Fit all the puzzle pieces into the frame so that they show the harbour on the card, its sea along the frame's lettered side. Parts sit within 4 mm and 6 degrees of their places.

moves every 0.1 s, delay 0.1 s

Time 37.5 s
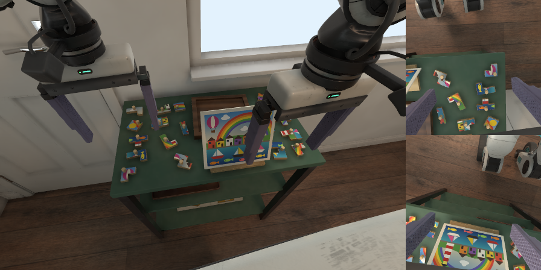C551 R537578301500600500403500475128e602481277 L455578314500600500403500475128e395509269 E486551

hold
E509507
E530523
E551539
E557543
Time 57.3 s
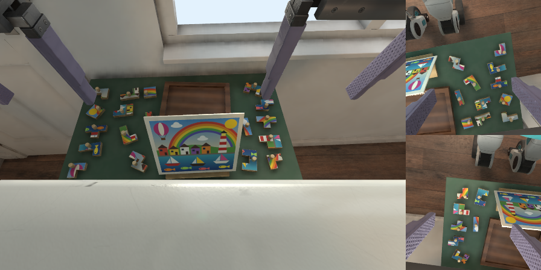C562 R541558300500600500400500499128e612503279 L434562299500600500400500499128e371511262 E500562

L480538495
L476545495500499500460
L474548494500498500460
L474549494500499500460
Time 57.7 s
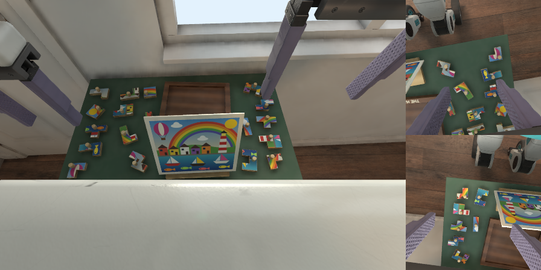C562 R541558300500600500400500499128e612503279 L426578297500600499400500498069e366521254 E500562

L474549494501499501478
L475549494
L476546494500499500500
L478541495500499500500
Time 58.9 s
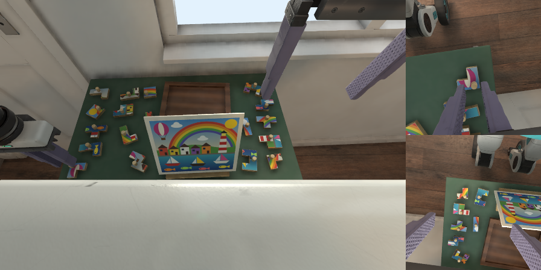C562 R541558300500600500400500499128e612503279 L405621292500600500400500494026e361533235 E500562

hold
hold
L500502500501500501500
L500505500
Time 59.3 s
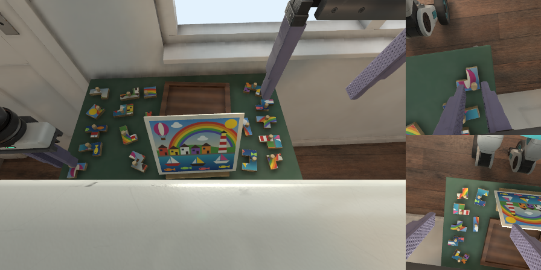C562 R541558300500600500400500499128e612503279 L405622292500600500400500494026e361533235 E500562

L500508500
L499509500
L499508500
L500507500500500500473
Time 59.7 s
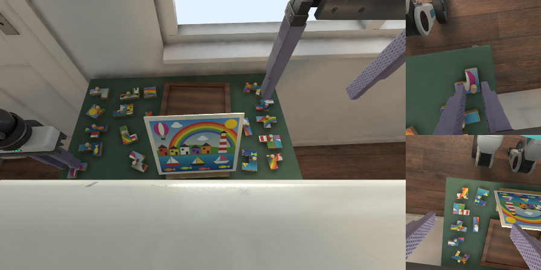C562 R541558300500600500400500499128e612503279 L405626292499600500400499494026e361534237 E500562

L500505500
L500503500
hold
hold
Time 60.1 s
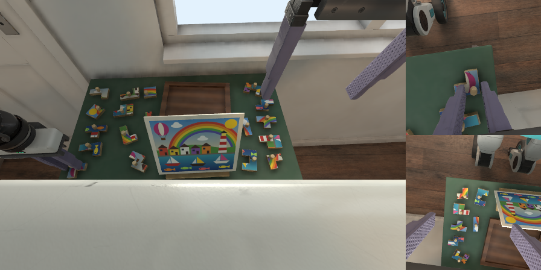C562 R541558300500600500400500499128e612503279 L405628292499600500400499494020e361534237 E500562

hold
hold
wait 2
R500503501500502500460 L500491500
R499507503500505500460 L501482501
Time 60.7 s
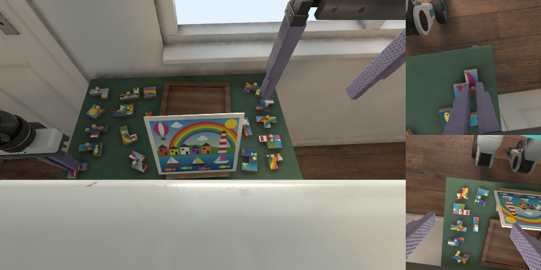C562 R541558300500600500400500499128e612503279 L405627292499600500400499494010e361534237 E500562

R498513506501509500460 L504477504
R498519509501513500500 L509475509
R497525512502517500500e500503503 L517479517e503492524
R497529514502521500460e496506507 L524486525500501500500
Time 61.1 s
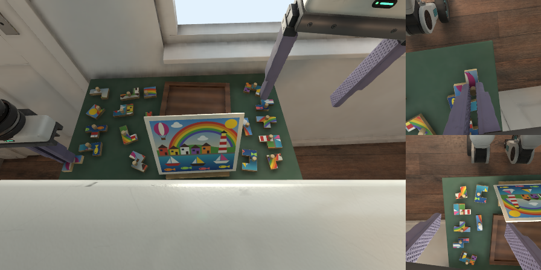C562 R540567304500600501402500519088e611505281 L409616296499600500400499495010e362532241 E500562

R496531515502522499460e494510511 L531493535
R496532515502523499460e493509511 L538498540500501499500
R496532515502523500478e492507510 L541500543500502499500
R497532515502523500500 L542500544
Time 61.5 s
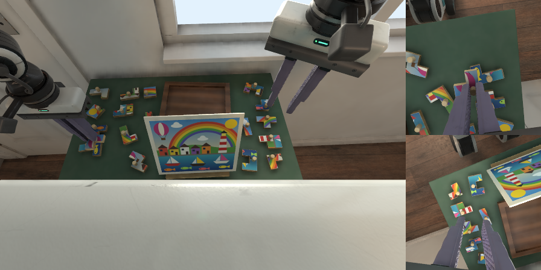C562 R538579310503600503413501548027e608508284 L422614311499600500400499496010e367528259 E500562

R497532515502523499500 L542500544501501500500
R497532515502523499500 L542500544501502500500
R496532514502522499500 L542500544
R496532514502523498500 L541500545501501500500e544501537
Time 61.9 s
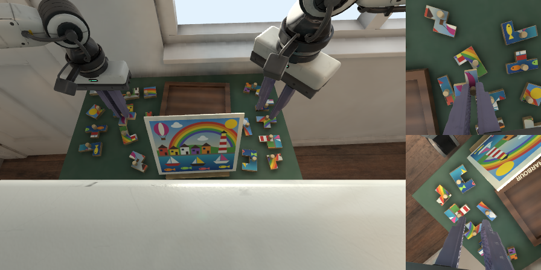C562 R536596317506600504438500578027e602513292 L443614333499600500400499498010e388527288 E500562

R497532514502523498500 L541500545501502500500e547502533
R497532514501522499500 L541500544e550503529
R497530513501521499500 L539500541501501500500
R497527512501519499500 L534500537501502500500
